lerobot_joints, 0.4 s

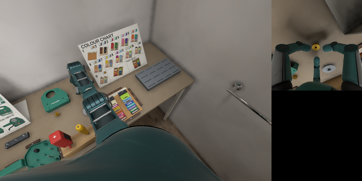R joints -44 50 44 11 -60 160, 497 421 25, -5 -8 -100, -48 -87 10, 38, tips 0 -27 137, 23 13 136, -24 14 136. Torso joints 702. Base. Head 9 57. Camera 99 11 723, 53 8 -84, 15 -99 0
{"j1.pos": -43.8, "j2.pos": 49.6, "j3.pos": 43.6, "j4.pos": 11.0, "j5.pos": -60.4, "j6.pos": 160.3, "grip.pos": 26, "thumb_x.pos": 0.0, "thumb_y.pos": -27.5, "thumb_z.pos": 136.8, "index_x.pos": 23.2, "index_y.pos": 13.4, "index_z.pos": 136.3, "middle_x.pos": -23.7, "middle_y.pos": 13.7, "middle_z.pos": 136.3, "t1.pos": 701.7, "forward.pos": 0.0, "left.pos": 0.0, "turn_left.pos": 0.0, "pan.pos": 8.9, "tilt.pos": 57.3}

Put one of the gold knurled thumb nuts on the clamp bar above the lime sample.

{"j1.pos": -43.7, "j2.pos": 50.5, "j3.pos": 38.1, "j4.pos": 11.7, "j5.pos": -55.8, "j6.pos": 159.0, "grip.pos": 18, "thumb_x.pos": 0.0, "thumb_y.pos": -19.9, "thumb_z.pos": 135.9, "index_x.pos": 17.8, "index_y.pos": 10.6, "index_z.pos": 136.3, "middle_x.pos": -18.3, "middle_y.pos": 10.9, "middle_z.pos": 136.4, "t1.pos": 701.7, "forward.pos": 0.0, "left.pos": 0.0, "turn_left.pos": 0.0, "pan.pos": 8.7, "tilt.pos": 57.3}
